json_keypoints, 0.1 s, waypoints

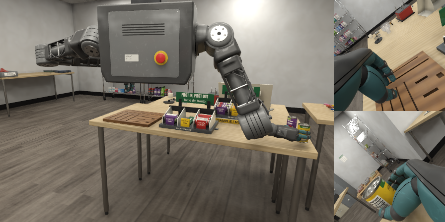R 313 -674 72, 56 -80 -21, -82 -57 0, 46, tips 14 16 124, 24 76 125, 6 76 125, -10 41 59. L 519 300 222, 10 -4 -99, -97 20 -10, 16, tips 15 -31 125, 24 -62 126, 6 -62 126, -10 -40 66. Base. Camera -834 -244 431, 95 21 -24, 21 -98 0
{"right": {"points": [246.0, -577.9, 97.6, 340.0, -655.1, 71.8, 286.2, -692.8, 71.9], "thumb": [14.4, 15.7, 124.4], "index": [23.7, 76.5, 125.4], "middle": [5.5, 76.2, 125.2], "ring": [-10.1, 41.3, 58.8]}, "left": {"points": [507.1, 304.2, 341.5, 501.5, 303.6, 220.3, 536.5, 296.4, 224.0], "thumb": [14.6, -31.3, 124.8], "index": [24.0, -62.3, 125.8], "middle": [5.9, -62.2, 125.5], "ring": [-9.8, -40.3, 65.7]}, "base": [0.0, 0.0, 0.000]}

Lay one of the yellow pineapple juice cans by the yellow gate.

{"right": {"points": [246.3, -577.5, 102.2, 334.4, -658.9, 76.6, 292.5, -688.3, 76.8], "thumb": [20.0, 63.6, 106.2], "index": [21.4, 51.0, 119.1], "middle": [5.1, 52.6, 117.1], "ring": [-10.1, 41.5, 58.4]}, "left": {"points": [506.8, 303.9, 341.3, 501.8, 303.1, 220.1, 536.8, 296.0, 224.0], "thumb": [14.7, -31.1, 124.8], "ring": [-9.9, -40.7, 65.8]}, "base": [-0.3, 0.0, 0.000]}
